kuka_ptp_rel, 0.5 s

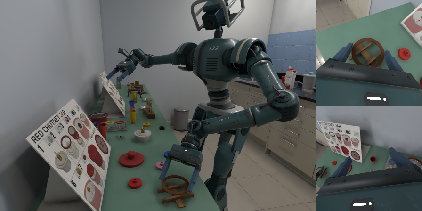R joints 73 65 -68 123 45 -63 -125, 543 -241 333, 81 13 -57, 15 -99 -1, 110. L joints 47 50 -81 96 4 -66 -82, 548 320 48, 71 32 -63, 42 -91 1, 93. Torso joints 443. Base. Camera 882 736 463, -52 -81 -27, -84 54 0

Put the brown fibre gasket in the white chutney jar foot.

L: PTP_REL {A1 3.11, A2 -0.14, A3 -0.99, A4 13.45, A5 1.63, A6 -2.42, A7 -8.77}
L: GRIP(79.0)
